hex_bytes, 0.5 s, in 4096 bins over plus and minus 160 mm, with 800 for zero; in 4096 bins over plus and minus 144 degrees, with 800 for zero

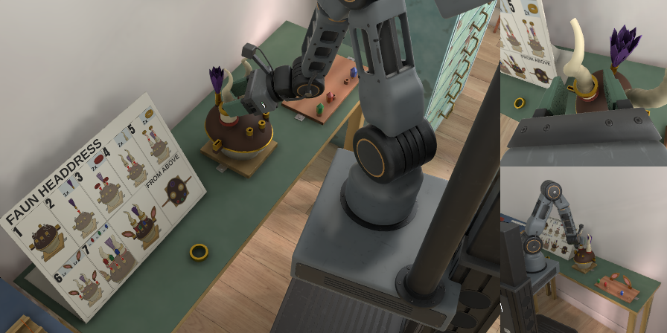R -39 937 960, -86 50 15, 16 -1 99, 56. Base. Camera 1152, 0 78 63, 100 0 0

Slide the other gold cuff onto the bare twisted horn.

D467A26A87F98FE75167D800800800
